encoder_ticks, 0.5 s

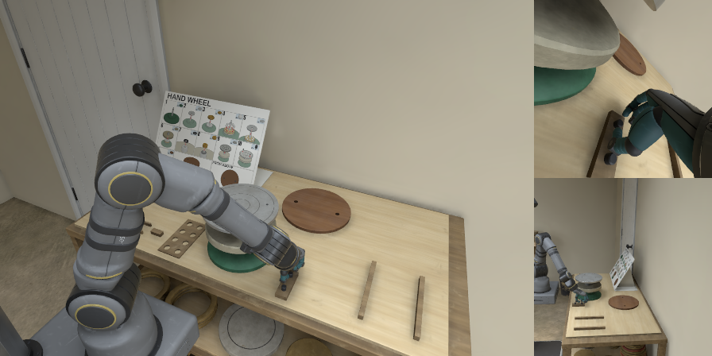R joints 62 13 14 129 66 18 -94, 370 -247 30, -1 0 -100, 97 -25 -1, 14, tips 14 21 91, 14 57 91, 5 36 63. Torso joints 451. Base. Camera -189 -417 701, 77 33 -55, 41 -91 2
2755,2195,2211,3512,2797,2255,975,14,14,21,91,14,57,91,5,36,63,451,0,0,2048

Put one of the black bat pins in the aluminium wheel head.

2787,2212,2243,3515,2834,2239,928,14,14,21,91,14,57,92,5,36,63,451,0,0,2048
